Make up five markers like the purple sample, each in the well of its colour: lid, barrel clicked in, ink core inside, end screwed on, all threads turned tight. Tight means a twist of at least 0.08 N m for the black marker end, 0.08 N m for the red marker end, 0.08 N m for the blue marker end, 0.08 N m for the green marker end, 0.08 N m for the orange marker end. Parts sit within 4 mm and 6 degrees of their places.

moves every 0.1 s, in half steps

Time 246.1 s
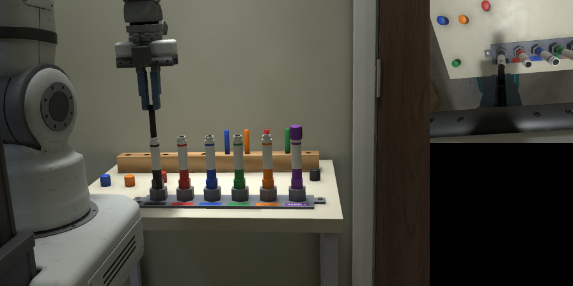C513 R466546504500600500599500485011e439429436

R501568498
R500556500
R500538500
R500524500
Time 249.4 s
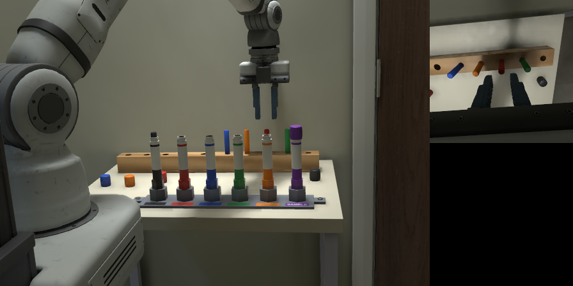C513 R527560551500600500599500485027e478461484

hold
R498500499
hold
R500502500
R500514500
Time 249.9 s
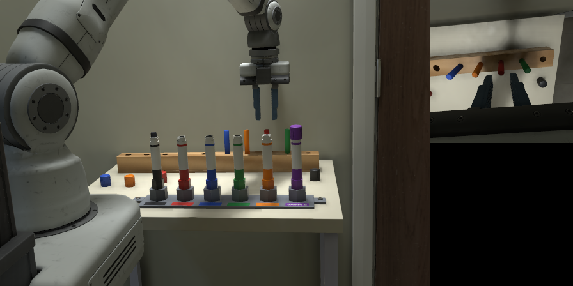C513 R527560551500600500599500485027e478461485

R500528500
R498536499
R500534500
R500524500
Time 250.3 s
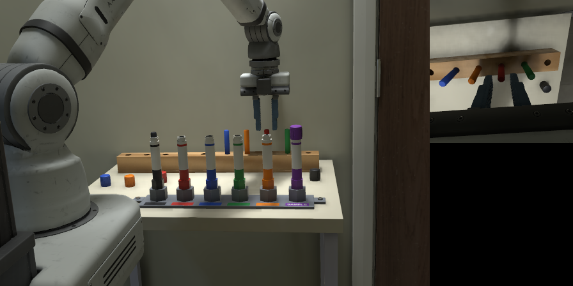C513 R527567551500600500599500485027e479463486

R500514500
hold
hold
hold
R500500500500500500482
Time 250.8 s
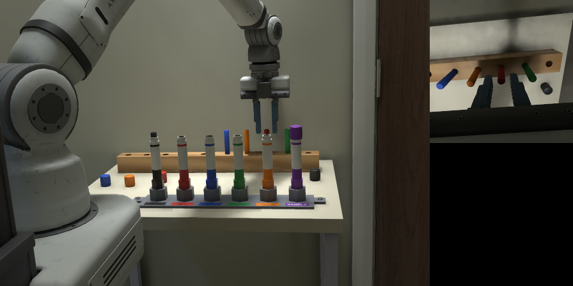C513 R527569551500600500599500485027e479464487

hold
hold
hold
hold
hold
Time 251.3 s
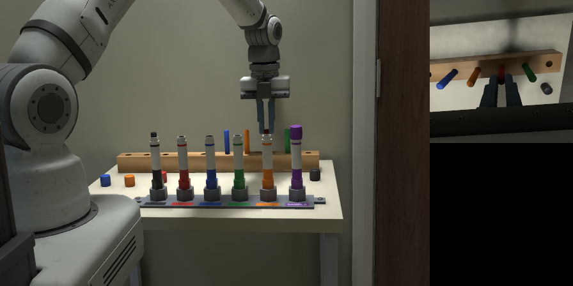C513 R527569551500600500599500485011e480464487

R500490500500500500497
R500474500
R500452500
R499434497
